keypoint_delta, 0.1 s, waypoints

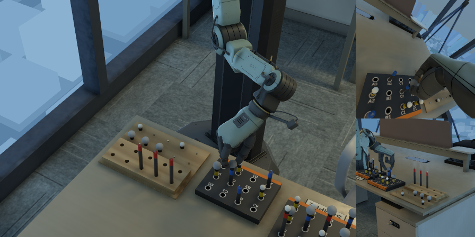R 160 1080 973, -6 100 -3, -90 -7 -42, 8, tips 19 37 148, 21 74 150, 9 54 75, -14 51 67. Camera 1204, 0 68 73, 100 0 0

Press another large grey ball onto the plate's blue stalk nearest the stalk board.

R500500500493499497507500503t501508498i501492498m500499501r500499501
